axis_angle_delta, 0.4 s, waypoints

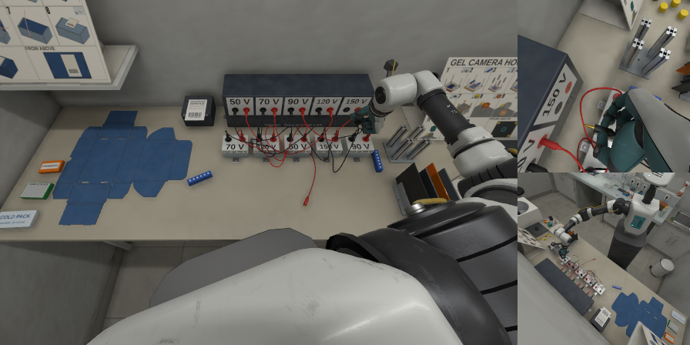R 440 -526 135, 52 33 -78, -29 -80 -53, 0, tips 18 35 106, 20 54 108, 7 46 61, -11 44 54, -22 43 49. Base. Head -20 60. Camera 55 -29 713, 46 -17 -87, -34 -94 0

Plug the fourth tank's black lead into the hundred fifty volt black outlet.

position: 0.8 -0.4 -0.8; rotation: -0.88 -0.14 0.46 0.2; gripper: 0.0; thumb: 0.2 1.5 -0.8; index: 0.3 -1.6 -1.1; middle: 0.0 0.0 0.0; ring: 0.1 0.0 -0.1; little: 0.1 -0.1 0.1
base: 0.0 0.0 0.0
head: 0.2 -0.2
